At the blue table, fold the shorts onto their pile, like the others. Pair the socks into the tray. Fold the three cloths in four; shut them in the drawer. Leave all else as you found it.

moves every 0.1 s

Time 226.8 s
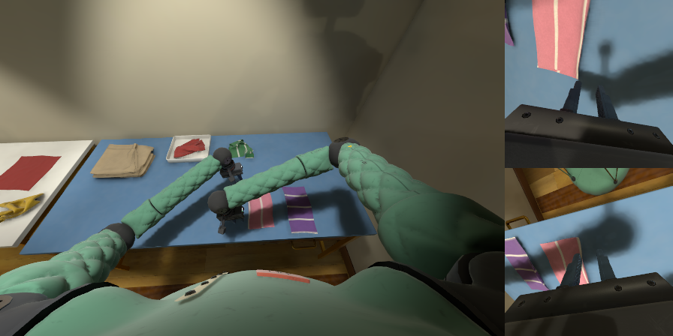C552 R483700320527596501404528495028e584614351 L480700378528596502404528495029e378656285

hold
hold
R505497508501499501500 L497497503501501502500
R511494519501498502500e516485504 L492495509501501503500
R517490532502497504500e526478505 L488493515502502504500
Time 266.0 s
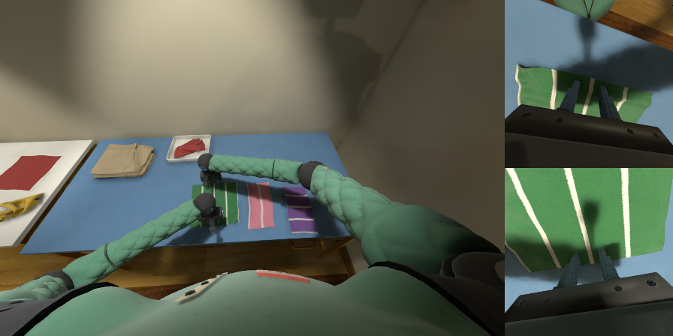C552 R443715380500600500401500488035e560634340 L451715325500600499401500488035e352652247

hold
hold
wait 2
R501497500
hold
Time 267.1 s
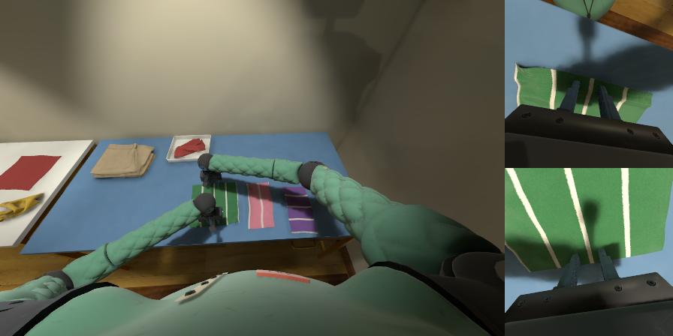C552 R443716380500600500401500488035e560634340 L450716325500600500401500488035e352652247

R502505499 L501505499
R502504500 L501505500
hold
hold
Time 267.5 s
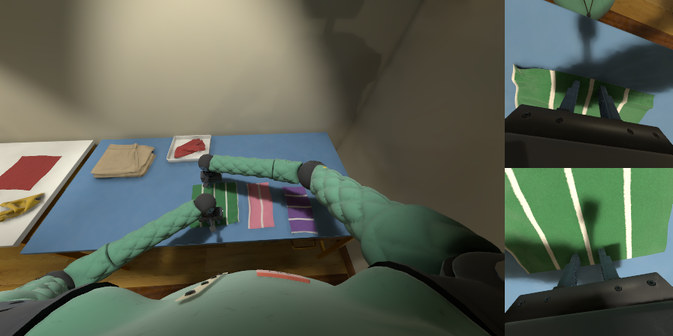C552 R443717381500600500401500488035e560634341 L450717326500600500401500488035e352652248

R501503499500500500495 L501503499500500500495
hold
hold
hold
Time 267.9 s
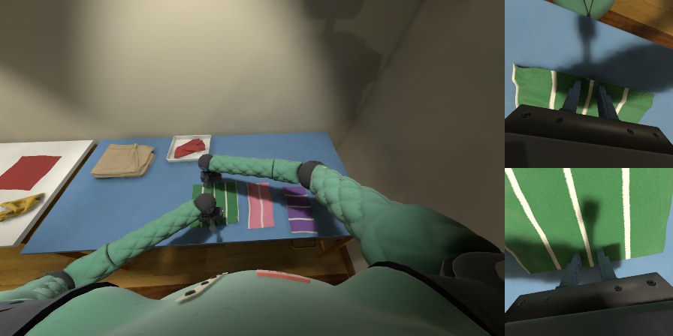C552 R443717381500600500401500488030e559634341 L450717326500600500401500488030e352652248

R502503499500500500494 L501503499501500500494
hold
R502503499500500500494 L500503499500500500494
hold
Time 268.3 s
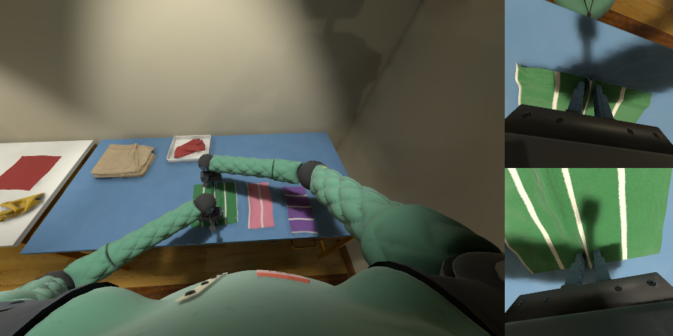C552 R443717381500600500401500488018e560634341 L450717326500600500401500488018e352652248

R502503499499500500494 L501503499500500500494
hold
R502503499500500500497
hold
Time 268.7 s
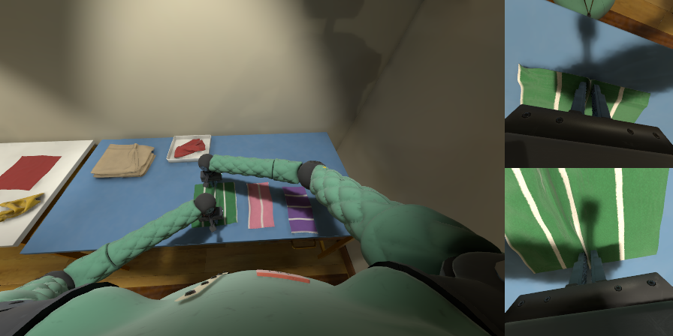C552 R443717381500600500401500488009e560634341 L450717326500600500401500488013e352652248

R502503499500500500503
hold
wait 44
R502503498500500500496 L501503499500500500496
hold
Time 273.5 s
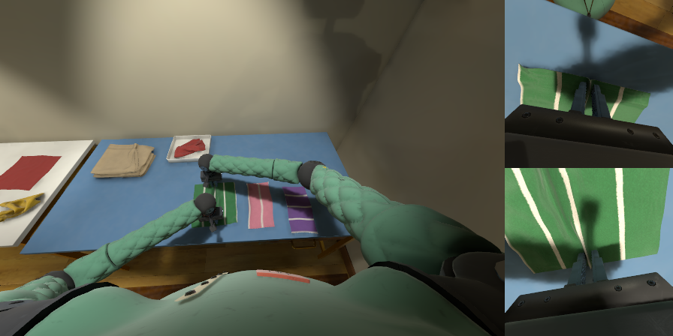C552 R443717381500600500401500488012e560634341 L450717326500600500401500488013e352652248

L501503499501500500496
R502503499500500499497
L500503498500500500497
R501503498499500500506
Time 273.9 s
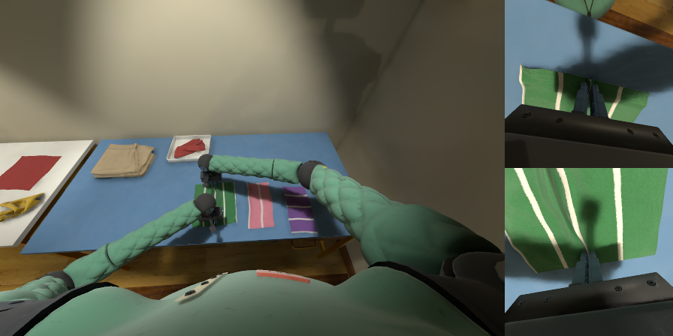C552 R443717381500600501401501488002e559634341 L450717326500600500401500488007e352652248

hold
R502503499500500500500 L501503499500500500506
R502503499500500500497
hold
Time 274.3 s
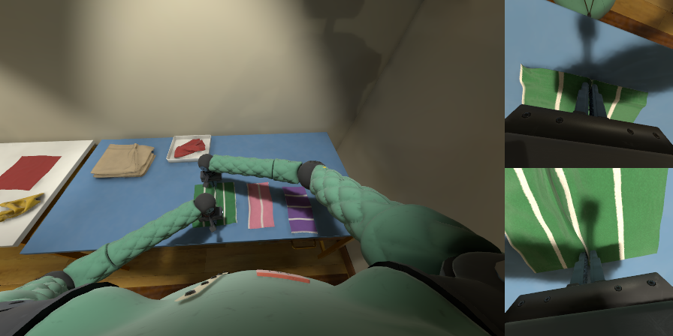C552 R443717381500600500401500488007e559634341 L450717326501600500401501487007e352652248

L500503499500500500497
hold
R502503498500500500506
L501503498501500501506
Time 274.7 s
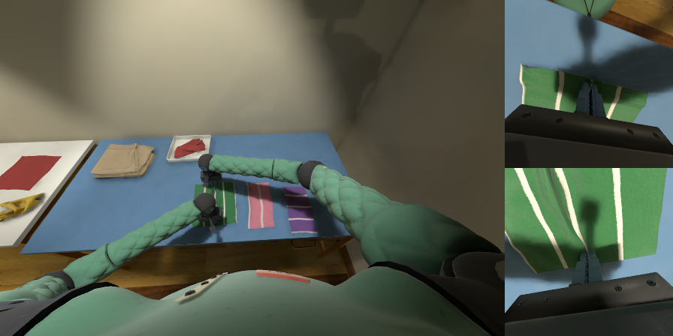C552 R443717381500600500401500488002e560634341 L450717326501600500401501487003e352652248

R502503499500500500495 L501503498501500501495
L501503498500500500500
hold
hold
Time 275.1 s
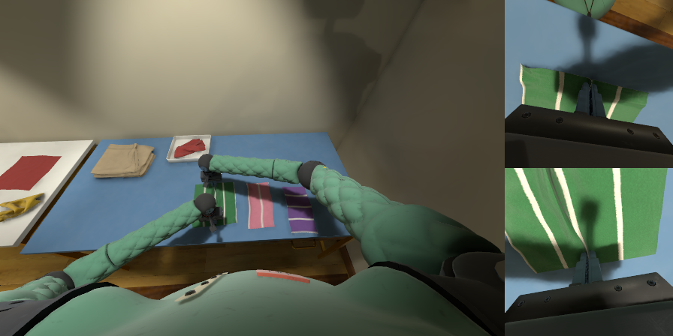C552 R443717381500600500401500488002e560634341 L450717326500600500401500487003e352652248

hold
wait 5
R501496498 L500496498
R501487498 L500488498
R501475499 L501476499
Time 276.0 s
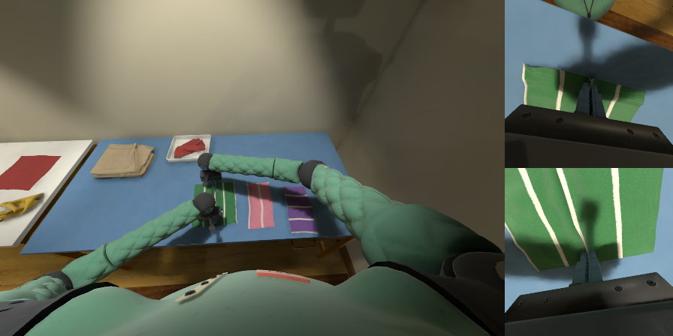C552 R443713381500600500401500488002e561634341 L450714325500600500401500487003e351652247

R501467499 L501467499e495493510
R501464498 L501464498500500501500e494492512
R500464497500500501500 L500464497500501501500
R498465497499501503500e502489507 L496465496500502503500
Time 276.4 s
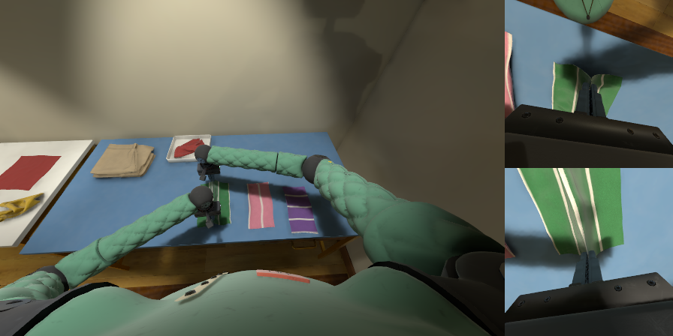C552 R443699380499600500401499488002e564629344 L450699324499600500401499488003e349649250

R496467495499502505500e503492506 L491467495499502505500
R493468494499503507500e505497502 L486468493499503508500
R491471492499504509500e506502498 L484471491499504510500
R492476493499504509500e505503497 L485476492499503509500
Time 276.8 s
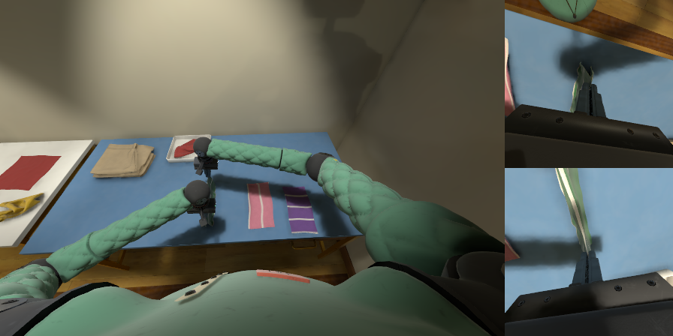C552 R439686378488599499401488493002e568628345 L444686321488599500401488493003e345644254

R495484494500503507500e503503498 L489484494499502507500
R498491496 L495491497
hold
L500499499500500501500
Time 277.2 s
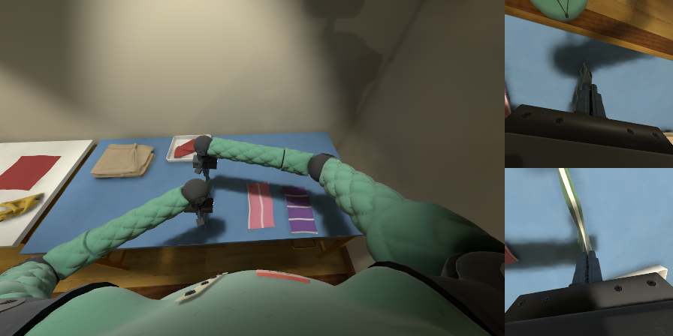C552 R438683377483599499402483495002e569628344 L441683321483599499402483494003e344642256

hold
R501499499500500501500
hold
R501498499
